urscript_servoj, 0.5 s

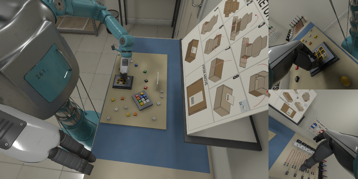R joints 126 54 -80 97 -92 97 -137, 472 -287 529, 0 0 -100, 100 0 0, 96, tips 15 -12 123, 21 106 124, 4 106 125. L joints 19 61 -40 108 85 -53 -52, 351 254 40, 0 0 -100, -26 97 0, 6, tips 15 -31 124, 16 -58 126, 6 -45 62. Torso joints 404. Base. Camera 628 -307 818, -20 52 -83, 95 32 -3
servoj([2.1946, 0.9450, -1.3920, 1.6940, -1.6048, 1.6873, -2.3991]) # right
rq_move(0) # right
set_thumb([0.015, -0.012, 0.123]) # right
set_index([0.021, 0.106, 0.124]) # right
set_middle([0.004, 0.106, 0.125]) # right
servoj([0.3254, 1.0681, -0.7066, 1.8826, 1.4860, -0.9204, -0.9127]) # left
rq_move(240) # left
set_thumb([0.015, -0.031, 0.124]) # left
set_index([0.016, -0.058, 0.126]) # left
set_middle([0.006, -0.045, 0.062]) # left
set_torso([0.404])
set_base([0.000, 0.000, 0.0000])

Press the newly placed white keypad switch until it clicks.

servoj([0.3291, 1.0955, -0.6925, 1.9167, 1.4997, -0.9313, -0.8911]) # left
rq_move(231) # left
set_thumb([0.015, -0.030, 0.124]) # left
set_index([0.015, -0.064, 0.126]) # left
set_middle([0.006, -0.044, 0.070]) # left
